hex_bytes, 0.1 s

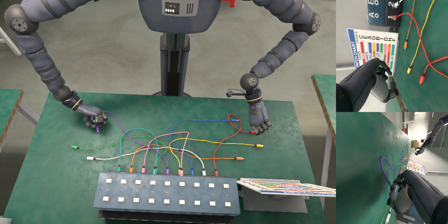R -314 928 424, 15 73 -67, 97 1 23, 2, tips 17 35 106, 18 59 107, 7 46 61, -10 44 55, -22 43 50. L 433 853 398, 66 72 -21, 30 0 95, 10, tips 18 -29 106, 18 -64 107, 6 -43 74, -10 -40 66, -22 -39 60. Base. Camera 1760, 2 87 49, 100 -2 0

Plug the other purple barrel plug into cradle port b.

8579127947F08227EFFFF8008008008047F07F7800800800800800800800800800800800800800800800E6A800800800800800800800800800800800800800800800800800800
